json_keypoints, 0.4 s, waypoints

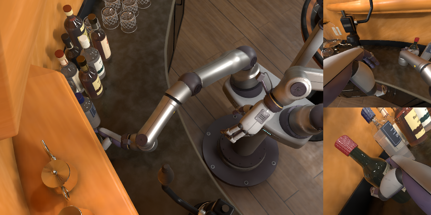R 812 -386 996, 96 -22 -18, -22 -98 0, 30, tips 16 26 135, 25 75 136, 6 71 136, -14 78 132. L 413 -18 1205, 14 -48 -87, -96 -28 0, 70, tips 17 -8 137, 26 -94 138, 6 -95 138, -11 -31 88. Camera 858 116 2199, -29 -31 -90, -71 71 -2
{"right": {"points": [696.8, -359.9, 1017.0, 817.6, -361.5, 995.9, 806.4, -410.7, 995.9], "thumb": [15.9, 25.9, 135.2], "index": [24.7, 75.0, 136.1], "middle": [5.5, 70.8, 135.6], "ring": [-14.2, 78.0, 132.3]}, "left": {"points": [396.7, 39.3, 1309.3, 370.0, -30.1, 1205.0, 456.1, -5.4, 1204.9], "thumb": [16.7, -8.4, 136.5], "index": [26.4, -94.3, 137.6], "middle": [5.5, -94.5, 137.7], "ring": [-10.9, -30.8, 87.8]}}

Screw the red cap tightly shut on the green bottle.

{"right": {"points": [692.7, -358.2, 1017.7, 816.7, -345.8, 995.8, 798.8, -423.5, 996.0], "thumb": [16.4, 9.4, 136.3], "index": [26.8, 94.8, 138.2], "middle": [5.5, 90.2, 137.6], "ring": [-15.4, 92.5, 133.3]}, "left": {"points": [396.8, 39.6, 1309.9, 369.6, -30.0, 1205.6, 456.6, -5.0, 1205.5], "thumb": [16.8, -7.5, 136.7], "index": [26.0, -94.6, 137.6], "middle": [5.5, -94.7, 137.7], "ring": [-10.8, -30.8, 88.0]}}
